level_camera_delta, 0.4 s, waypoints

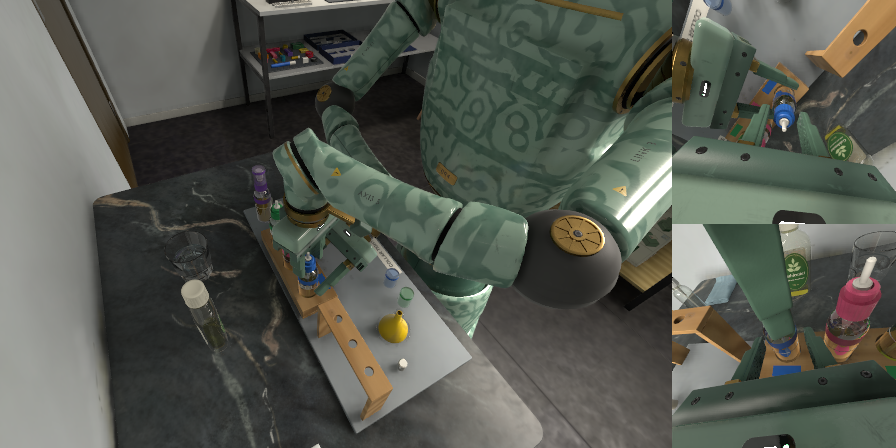R -16 534 348, -68 47 -56, -63 0 78, 54. L -21 475 344, 0 100 0, -58 0 -82, 40. Base. Camera 607, 4 74 67, 100 -6 0

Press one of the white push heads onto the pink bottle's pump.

R524488541506500493500 L500464500500458500500 B500500500
